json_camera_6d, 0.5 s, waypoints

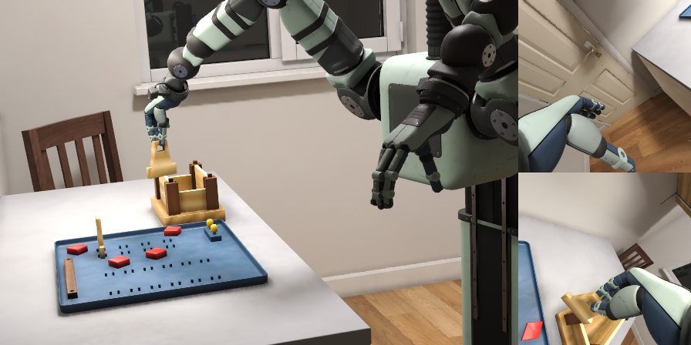R -226 -72 1944, 4 97 22, -66 -14 74, 5, tips 12 30 105, 18 47 106, 2 47 107, -8 34 55. L 196 26 1137, 7 97 22, 86 -17 48, 81, tips 13 10 103, 18 -89 104, 3 -89 105, -11 -90 102. Base. Camera 554, -7 -97 -22
{"right": {"position": [-0.226, -0.072, 1.944], "rotation": [-0.752, 0.176, -0.635, -0.658, -0.136, 0.741], "gripper": 0.005, "thumb": [0.012, 0.030, 0.105], "index": [0.018, 0.047, 0.106], "middle": [0.002, 0.047, 0.107], "ring": [-0.008, 0.034, 0.055]}, "left": {"position": [0.196, 0.026, 1.137], "rotation": [-0.501, -0.158, 0.851, 0.863, -0.168, 0.477], "gripper": 0.081, "thumb": [0.013, 0.010, 0.103], "index": [0.018, -0.089, 0.104], "middle": [0.003, -0.089, 0.105], "ring": [-0.011, -0.090, 0.102]}, "base": [0.000, 0.000, 0.000]}

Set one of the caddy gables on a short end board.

{"right": {"position": [-0.175, -0.082, 1.987], "rotation": [-0.943, 0.114, -0.312, -0.330, -0.207, 0.921], "gripper": 0.000, "thumb": [0.012, 0.039, 0.102], "index": [0.018, 0.043, 0.104], "middle": [0.003, 0.041, 0.104], "ring": [-0.008, 0.034, 0.055]}, "left": {"position": [0.196, 0.026, 1.137], "rotation": [-0.501, -0.159, 0.851, 0.863, -0.168, 0.477], "gripper": 0.081, "thumb": [0.013, 0.010, 0.103], "index": [0.018, -0.089, 0.104], "middle": [0.003, -0.089, 0.105], "ring": [-0.011, -0.090, 0.102]}, "base": [0.000, 0.000, 0.000]}
